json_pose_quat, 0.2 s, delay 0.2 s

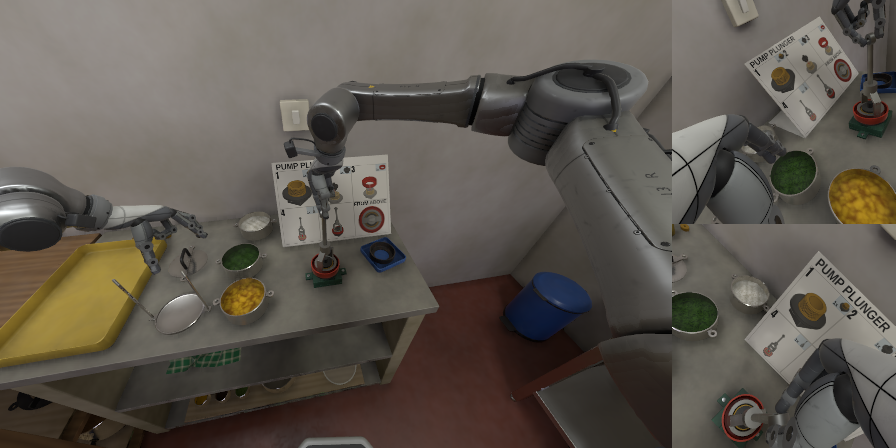R 599 24 259, -33 -11 -94, 89 31 -34, 6, tips 16 33 134, 17 64 136, 7 47 80, -10 43 71. L 505 354 223, -9 -23 -97, -93 36 0, 102, tips 9 8 133, 25 -110 136, 7 -111 135, -11 -43 71. Base. Camera 141 1 603, 76 -2 -65, -2 -100 0
{"right": {"position": [0.599, 0.024, 0.259], "rotation": [0.102, -0.569, -0.803, 0.142], "gripper": 0.006, "thumb": [0.016, 0.033, 0.134], "index": [0.017, 0.064, 0.136], "middle": [0.007, 0.047, 0.080], "ring": [-0.010, 0.043, 0.071]}, "left": {"position": [0.505, 0.354, 0.223], "rotation": [0.102, 0.561, -0.819, 0.070], "gripper": 0.102, "thumb": [0.009, 0.008, 0.133], "index": [0.025, -0.110, 0.136], "middle": [0.007, -0.111, 0.135], "ring": [-0.011, -0.043, 0.071]}, "base": [0.000, 0.000, 0.000]}

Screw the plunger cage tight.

{"right": {"position": [0.597, 0.022, 0.258], "rotation": [0.147, -0.832, -0.526, 0.095], "gripper": 0.000, "thumb": [0.020, 0.066, 0.120], "index": [0.024, 0.029, 0.118], "middle": [0.007, 0.047, 0.076], "ring": [-0.010, 0.043, 0.068]}, "left": {"gripper": 0.103, "thumb": [0.009, 0.008, 0.134]}}
